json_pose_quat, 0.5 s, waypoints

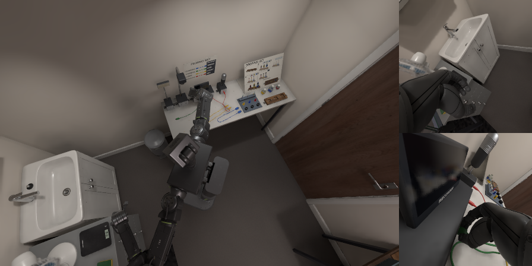R 221 -731 864, 4 -9 -100, -81 -58 2, 11, tips 10 28 104, 20 50 105, 8 52 105, -9 36 47, -18 35 43. L 362 385 1073, -18 -7 -98, -92 -33 19, 26, tips 13 -20 104, 20 -59 105, 5 -59 105, -9 -34 56, -18 -33 50. Base. Camera -59 173 2239, 12 -37 -92, -94 -33 1
{"right": {"position": [0.221, -0.731, 0.864], "rotation": [0.032, 0.888, -0.457, 0.039], "gripper": 0.011, "thumb": [0.010, 0.028, 0.104], "index": [0.020, 0.050, 0.105], "middle": [0.008, 0.052, 0.105], "ring": [-0.009, 0.036, 0.047], "little": [-0.018, 0.035, 0.043]}, "left": {"position": [0.362, 0.385, 1.073], "rotation": [0.080, 0.814, -0.573, -0.055], "gripper": 0.026, "thumb": [0.013, -0.020, 0.104], "index": [0.020, -0.059, 0.105], "middle": [0.005, -0.059, 0.105], "ring": [-0.009, -0.034, 0.056], "little": [-0.018, -0.033, 0.050]}, "base": [0.000, 0.000, 0.000]}

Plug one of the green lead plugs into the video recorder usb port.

{"right": {"position": [0.227, -0.735, 0.864], "rotation": [0.037, 0.885, -0.461, 0.053], "gripper": 0.000, "thumb": [0.016, 0.057, 0.090], "index": [0.018, 0.037, 0.100], "middle": [0.004, 0.038, 0.099]}, "left": {"rotation": [0.079, 0.814, -0.573, -0.056], "little": [-0.018, -0.032, 0.050]}}
